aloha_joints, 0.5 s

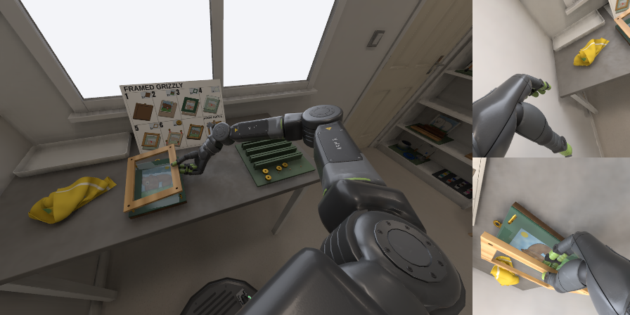R joints 92 51 -108 90 -40 37 -69, 546 -119 83, 24 97 -4, -4 -3 -100, 3, tips 15 36 125, 25 54 125, 7 55 125, -10 43 56, -22 42 51. L joints 59 120 -19 124 114 -74 21, 298 407 348, 0 0 -100, -100 0 0, 96, tips 15 12 123, 21 -106 124, 4 -106 125, -13 -107 122, -28 -104 102. Torso joints 229. Base. Head -36 41. Camera 110 -49 539, 55 -45 -71, -59 -81 6
[1.024, 2.093, -0.328, 2.159, 1.993, -1.293, 0.370, 1.00, 0.015, 0.012, 0.123, 0.021, -0.106, 0.124, 0.004, -0.106, 0.125, -0.013, -0.107, 0.122, -0.028, -0.104, 0.102, 1.614, 0.888, -1.893, 1.566, -0.703, 0.651, -1.209, 0.04, 0.015, 0.036, 0.125, 0.025, 0.054, 0.125, 0.007, 0.055, 0.125, -0.010, 0.043, 0.056, -0.022, 0.042, 0.051, 0.229, 0.000, 0.000, 0.000, -0.630, 0.707]

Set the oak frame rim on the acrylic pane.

[1.025, 2.093, -0.328, 2.159, 1.993, -1.293, 0.369, 1.00, 0.015, 0.012, 0.123, 0.021, -0.106, 0.124, 0.004, -0.106, 0.125, -0.013, -0.107, 0.122, -0.028, -0.104, 0.102, 1.553, 0.872, -1.872, 1.528, -0.687, 0.650, -1.255, 0.00, 0.020, 0.063, 0.113, 0.021, 0.043, 0.120, 0.006, 0.045, 0.121, -0.011, 0.042, 0.056, -0.021, 0.041, 0.052, 0.229, 0.000, 0.000, 0.000, -0.630, 0.707]
